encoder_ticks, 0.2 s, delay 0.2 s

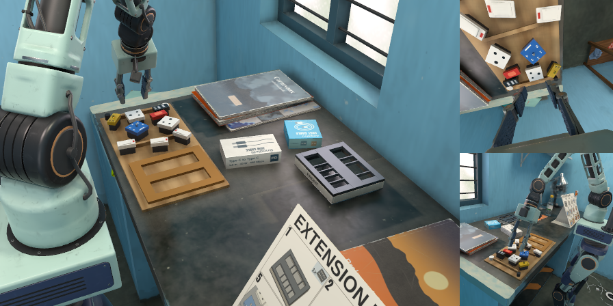R joints -48 33 12 110 26 18 122, 271 517 108, -2 44 -90, -100 -4 0, 49. Torso joints 436. Base. Camera 63 -614 705, 32 75 -58, 92 -40 0
1502,2426,2190,3294,2344,2253,3431,49,436,0,0,2048

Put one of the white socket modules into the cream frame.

1509,2448,2200,3298,2349,2229,3419,49,436,0,0,2048
